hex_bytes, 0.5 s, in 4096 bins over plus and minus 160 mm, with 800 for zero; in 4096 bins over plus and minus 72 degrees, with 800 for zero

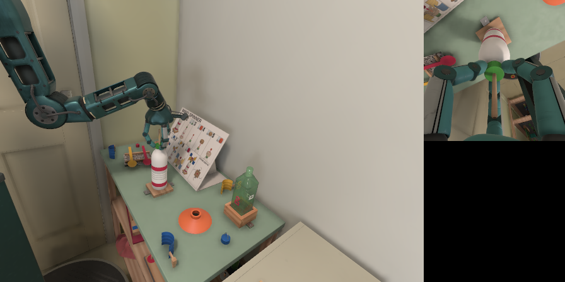R -163 371 703, -1 100 -1, -40 -1 -92, 23, tips 0 -20 152, 18 10 152, -16 10 152. Base. Camera 587, 5 43 90, 99 -11 0

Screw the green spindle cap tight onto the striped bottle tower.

7FF800809803802952F1E800800800800800800800800800800800800
